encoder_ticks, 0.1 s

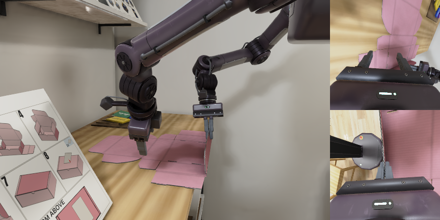R joints 39 33 -68 88 -71 -19 31, 367 -54 849, -18 32 -93, 98 17 -13, 3. L joints 39 63 -64 89 -47 10 117, 480 240 907, 19 -56 -80, 14 -80 59, 70. Torso joints 864. Base. Camera 167 857 1137, 38 -90 -20, -92 -39 2
2492,2418,1269,3050,1241,1827,2398,3,2492,2762,1316,3062,1513,2159,3374,70,864,0,0,2048

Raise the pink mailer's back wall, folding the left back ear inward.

2450,2464,1263,3119,1336,1777,2354,0,2501,2694,1302,2944,1505,2230,3319,40,864,0,0,2048
